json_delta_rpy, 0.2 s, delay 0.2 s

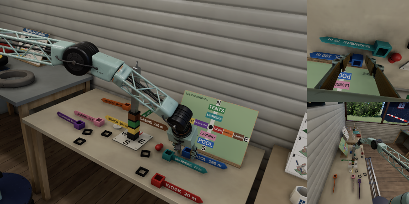R 571 -1005 41, 51 3 -86, -6 100 0, 66. Camera -446 -1371 839, 78 45 -44, 53 -84 8

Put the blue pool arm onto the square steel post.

{"arm": {"position": {"x": -0.2, "y": 0.1, "z": -0.7}}}
